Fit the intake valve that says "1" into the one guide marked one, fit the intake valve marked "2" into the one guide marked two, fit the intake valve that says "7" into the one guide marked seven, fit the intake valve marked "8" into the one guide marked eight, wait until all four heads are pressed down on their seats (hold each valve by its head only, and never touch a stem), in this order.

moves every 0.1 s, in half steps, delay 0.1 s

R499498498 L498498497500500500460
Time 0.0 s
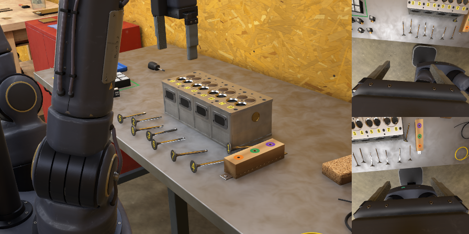C523 R493566481500600500553500415110e469506407 L436548544500600500553500415110e372508503

R504498488 L507506493502500499460
R513500473 L520520487502500496460
R527500452 L540538477503502493500
R539498435 L556554469505502490460
R551498416 L573568461509502487460
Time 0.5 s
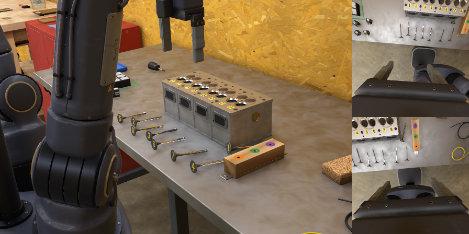C523 R496566475500600500553500415110e469505403 L442554541503600502553500415084e372508503

R560498403 L582578458508502486465
R566498395 L587584455508502486500
R569500388 L591588452509502485500
R569500388 L589586453509502485500
R568498386 L592588454507502484500
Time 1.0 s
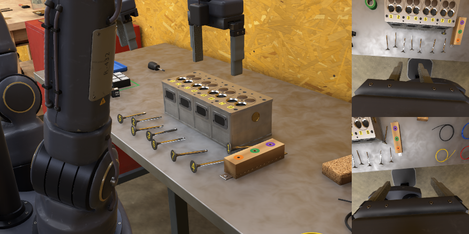C523 R513566449499600500553501415110e468507386 L464576530515599509551500414042e378508509

R567498392 L592588454507502484500
R560500401 L592588454509502485500
R553500412 L592590451509502485500
R544498427 L591586452507502484500
R530498450 L590586455507502484500
